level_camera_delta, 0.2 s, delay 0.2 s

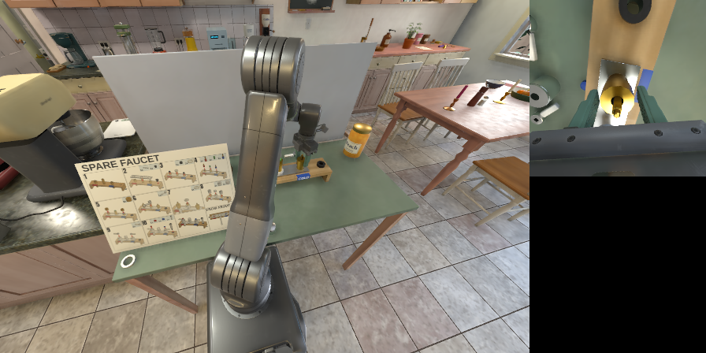R 170 534 623, 0 100 1, 50 1 -87, 51. Base. Head -14 46. Camera 662, 0 72 70, 100 0 0

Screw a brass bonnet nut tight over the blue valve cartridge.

R500500500500500500460 B500500500
